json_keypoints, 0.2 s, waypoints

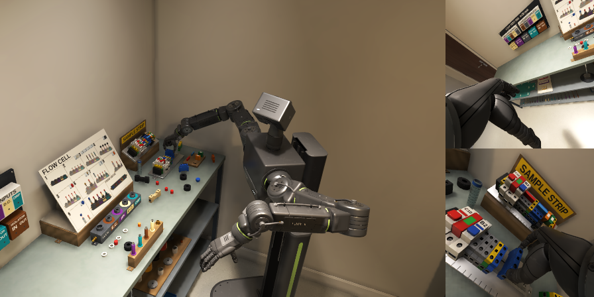R 404 -652 84, 0 1 -100, 84 -54 -1, 25, tips 13 13 105, 13 64 105, 6 38 52, -9 36 47, -19 35 42. L 362 465 351, 0 0 -100, -100 0 0, 81, tips 13 10 103, 18 -89 104, 3 -90 105, -11 -90 102, -24 -88 86. Base. Camera 589 1232 1193, -22 -84 -49, -97 21 8
{"right": {"points": [403.9, -652.7, 204.3, 384.6, -639.5, 84.5, 422.7, -663.7, 84.2], "thumb": [12.7, 13.1, 104.5], "index": [13.1, 64.1, 105.4], "middle": [5.7, 37.6, 52.4], "ring": [-8.6, 35.6, 46.6], "little": [-18.6, 35.2, 42.5]}, "left": {"points": [362.6, 464.8, 470.9, 312.1, 464.7, 351.1, 412.7, 464.7, 350.8], "thumb": [12.6, 10.3, 103.3], "index": [17.8, -89.0, 104.3], "middle": [3.3, -89.5, 105.3], "ring": [-10.6, -90.1, 102.1], "little": [-23.7, -87.9, 85.8]}, "base": [0.0, 0.0, 0.000]}

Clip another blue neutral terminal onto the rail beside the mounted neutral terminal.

{"right": {"points": [403.9, -652.1, 192.3, 391.0, -643.5, 72.4, 416.3, -659.7, 72.2], "thumb": [13.6, 32.5, 100.3], "index": [14.8, 45.5, 100.9], "middle": [5.7, 37.6, 52.3], "ring": [-8.8, 35.4, 46.8], "little": [-18.2, 35.2, 42.9]}, "left": {"points": [362.3, 465.1, 471.1, 311.8, 465.0, 351.2, 412.4, 465.0, 351.1]}, "base": [0.0, -0.1, 0.000]}
